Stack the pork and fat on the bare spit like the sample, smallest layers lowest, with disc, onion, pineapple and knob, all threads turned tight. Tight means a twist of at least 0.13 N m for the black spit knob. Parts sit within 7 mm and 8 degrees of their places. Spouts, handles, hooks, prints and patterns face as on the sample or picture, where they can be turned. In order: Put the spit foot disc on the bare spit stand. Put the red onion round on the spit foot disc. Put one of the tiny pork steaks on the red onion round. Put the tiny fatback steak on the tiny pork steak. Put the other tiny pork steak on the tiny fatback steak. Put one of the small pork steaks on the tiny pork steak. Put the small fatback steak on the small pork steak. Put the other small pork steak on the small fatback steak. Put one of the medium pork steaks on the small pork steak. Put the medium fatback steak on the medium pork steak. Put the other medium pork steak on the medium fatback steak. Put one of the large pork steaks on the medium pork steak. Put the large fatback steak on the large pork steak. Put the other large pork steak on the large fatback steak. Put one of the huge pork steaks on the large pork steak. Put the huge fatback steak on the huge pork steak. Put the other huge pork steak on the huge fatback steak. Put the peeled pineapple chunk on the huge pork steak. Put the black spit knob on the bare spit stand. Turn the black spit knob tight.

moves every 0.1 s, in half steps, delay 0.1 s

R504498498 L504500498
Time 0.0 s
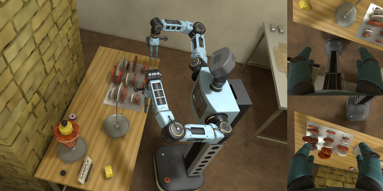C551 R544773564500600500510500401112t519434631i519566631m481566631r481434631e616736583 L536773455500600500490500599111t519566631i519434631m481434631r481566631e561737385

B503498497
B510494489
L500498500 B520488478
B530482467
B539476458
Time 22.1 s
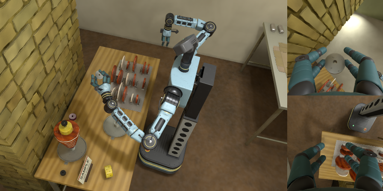C551 R577810639500600500498500400050t519467631i519533631m481533631r481467631e652760623 L461771497461477589579441520040t519529631i519472631m481469631r481531631e543806406

L584526440435528537500
L582528443431524532500
L578528445429518528500
L570526449429508524500
L562524453433500521500
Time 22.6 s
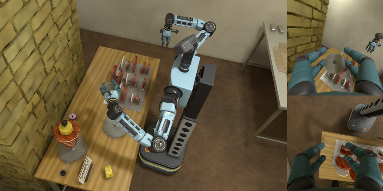C551 R577810639500600500498500400050t519467631i519533631m481533631r481467631e652760624 L479778485479514597594476524040t519529631i519472631m481469631r481531631e553803401

L552522461444494517500
L542520468455492515500
L527520480471494509500
L513522489
L505520496
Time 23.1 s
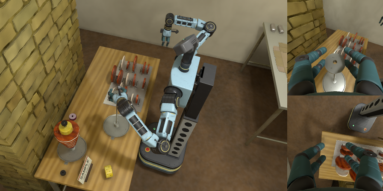C551 R577810639500600500498500400050t519467631i519533631m481533631r481467631e652760624 L489784476472547584595500532040t519529631i519472631m481469631r481531631e558805401

L503518500
hold
hold
L501500498
hold
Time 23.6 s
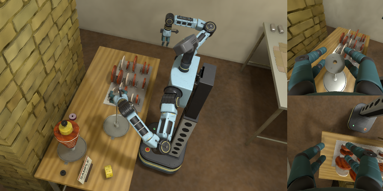C551 R577810639500600500498500400050t519467631i519533631m481533631r481467631e652760624 L490787476472548583595500532040t519529631i519472631m481469631r481531631e559807401

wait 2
L503500500498500499500
L503504500497500498500
L503508500
L503512500497500498500
L503512500
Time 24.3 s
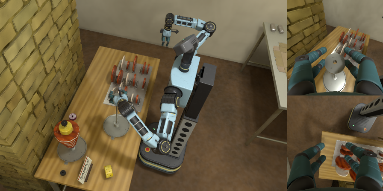C551 R577810639500600500498500400050t519467631i519533631m481533631r481467631e652760624 L490788476472549583595499532040t519529631i519472631m481469631r481531631e559806401

L503514500
L503514500
L503514500
L501512498
L501512498
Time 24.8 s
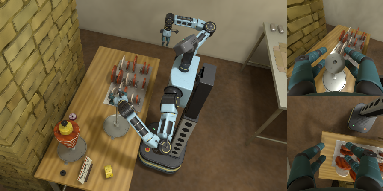C551 R577810639500600500498500400050t519467631i519533631m481533631r481467631e652760624 L490791476473550582595499532040t519529631i519472631m481469631r481531631e560808401

L502514501
L502514501
L503512500
L501510498
L501508498
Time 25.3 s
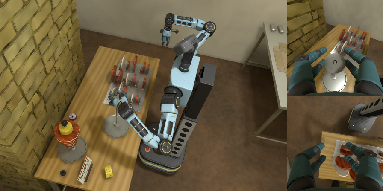C551 R577810639500600500498500400050t519467631i519533631m481533631r481467631e652760624 L490795476473550582595499532040t519529631i519472631m481469631r481531631e561810402

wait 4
L503498500
hold
L503498502
hold
hold
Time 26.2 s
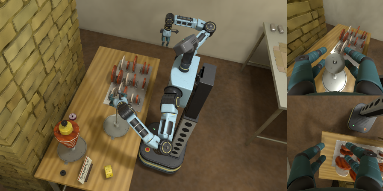C551 R577810639500600500498500400050t519467631i519533631m481533631r481467631e652760624 L490795476473550582595499532040t519529631i519472631m481469631r481531631e561810402

hold
L502498497
hold
hold
L501500498
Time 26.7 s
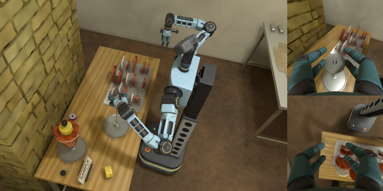C551 R577810639500600500498500400050t519467631i519533631m481533631r481467631e652760624 L490795476473550582595499532040t519529631i519472631m481469631r481531631e561810402

L501508498
L501522498e516506499
L503546500
L503572500
L501598498
L501616498
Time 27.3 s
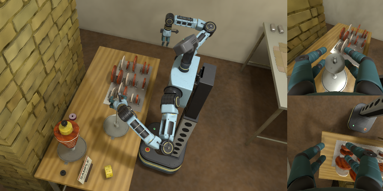C551 R577810639500600500498500400050t519467631i519533631m481533631r481467631e652760624 L490802476473550582595499532040t519529631i519472631m481469631r481531631e565813403

L501626498499500502500e551534519
L503628500e547528516
L501630498
L501630498
L501630498
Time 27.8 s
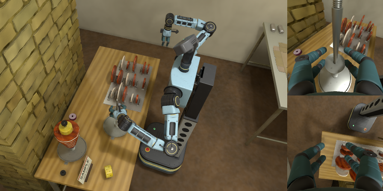C551 R577810639500600500498500400050t519467631i519533631m481533631r481467631e652760624 L490829476472549582595500532040t519529631i519472631m481469631r481531631e575820407

L503628500
L503618500
L503602500
L502576497
L501550498t500506500i500493501m500535487r500465487
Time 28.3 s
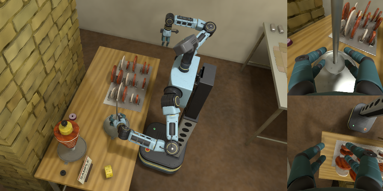C551 R577810639500600500498500400050t519467631i519533631m481533631r481467631e652760624 L490858476472549582595500532040t519529631i519472631m481469631r481531631e579827412

L501526498t500514500i500485500m500528491r500473491
Lt500513500m500526492r500475492
Lm500524493r500477493
Li500496500m500522494r500478494
Lm500519494r500480494
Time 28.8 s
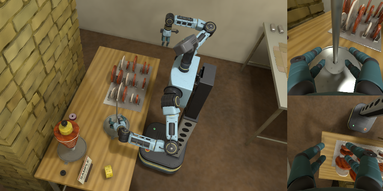C551 R577810639500600500498500400050t519467631i519533631m481533631r481467631e652760624 L490863476472550582595500532067t519542631i519459631m481469631r481532631e579828413

Lm500517495r500482495
Lm500515496r500484496
Lm500513497r500486497
Lm500511498r500488497
Lm500509498r500490498
Lm500507499r500492498
Lm500505499r500494499
Lm500503500r500496499
Lm500501500r500497499
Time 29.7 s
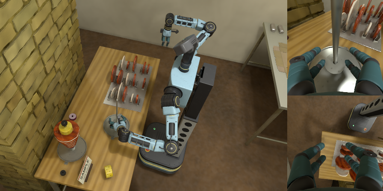C551 R577810639500600500498500400050t519467631i519533631m481533631r481467631e652760624 L490863476472550582595500532069t519543631i519457631m481467631r481533631e579828413

Lm500499500r500499500
Lm500498500r500501500
Lm500497500r500503500
Lm500496500r500505500
Lm500493500r500507500
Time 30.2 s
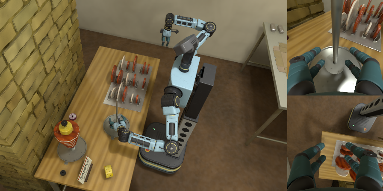C551 R577810639500600500498500400050t519467631i519533631m481533631r481467631e652760624 L490862476472550582595500532069t519543631i519457631m481464631r481535631e579828413

Lm500493500r500507500
hold
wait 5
L498500499
hold
hold
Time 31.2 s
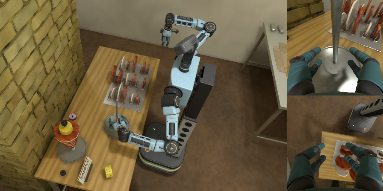C551 R577810639500600500498500400050t519467631i519533631m481533631r481467631e652760624 L490863476472550582595500532069t519543631i519457631m481457631r481542631e579828413

hold
L504494491
L507488480
L513478465
L517470451
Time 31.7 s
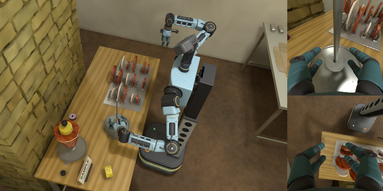C551 R577810639500600500498500400050t519467631i519533631m481533631r481467631e652760624 L490861474472550582595500532069t519543631i519457631m481457631r481542631e579828413

L521464439
L520462433
L507464441500496500500
L486470454500492500500
L462478471498488499500
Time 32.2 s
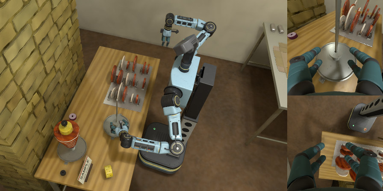C551 R577810639500600500498500400050t519467631i519533631m481533631r481467631e652760624 L493853460471550581594500534069t519543631i519457631m481457631r481542631e585824411

L441486483498484499500i500501500m500502500r500498500
L423494497497478498500t500496500i500507500m500507500r500493500
L409500507498474499500t500500499i500501500m500501500r500499500
L397504518498470499500t500499500r500502500
L388508526497468500500t500501500
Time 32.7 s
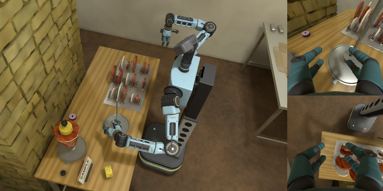C551 R577810639500600500498500400050t519467631i519533631m481533631r481467631e652760624 L478852459461552576589499546065t519541631i519460631m481460631r481539631e577824409

L381514536497466500500
L378516541497466500500
L376520547499464502500
L377522550499464502500
L377522553500464503500
